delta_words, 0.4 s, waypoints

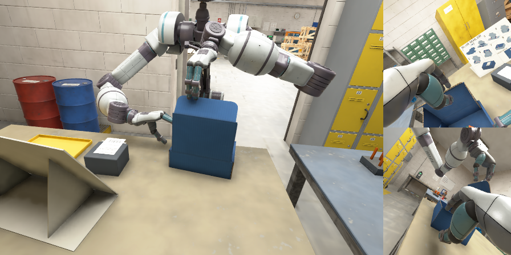R -69 432 790, 66 73 -17, 71 -69 -17, 65, tips 21 15 153, 30 101 154, 6 101 155. L 18 206 691, -7 96 -26, 23 27 93, 22, tips 21 -37 154, 30 -79 155, 6 -79 155. Base. Camera 498, 3 44 90, 100 -6 0

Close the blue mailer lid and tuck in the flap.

R down 5 away 1 tipleft 1 close 15t500500500i500500500m500490498 L left 5 up 23 near 30 tipaway 8 tipright 2 open 8t500504500i500497500m500496500 B500500500
